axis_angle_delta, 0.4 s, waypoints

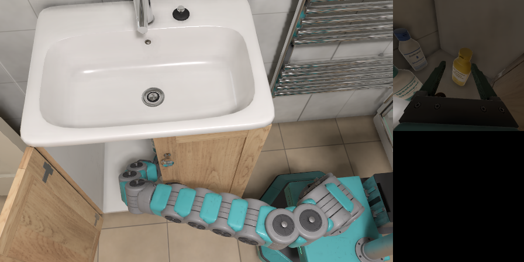R 491 -276 204, -75 -48 -46, -55 84 3, 64. Camera 517 259 1420, -5 -46 -89, -99 10 1

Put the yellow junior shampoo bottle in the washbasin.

position: -5.6 -1.6 -1.2; rotation: -0.58 0.77 -0.27 13.3
